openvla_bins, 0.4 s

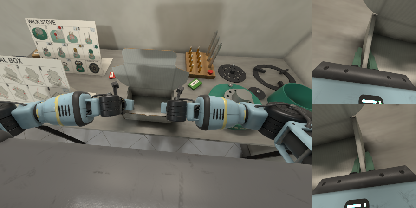R 85 17 591, 6 -2 100, 100 7 -6, 11. L -153 -3 601, 5 -4 100, 100 7 -4, 15. Base. Head 5 58. Camera 535, 0 -53 -85

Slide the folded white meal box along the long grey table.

128 123 119 129 128 127 20 129 128 127 128 128 127 21 128 128 128 128 128
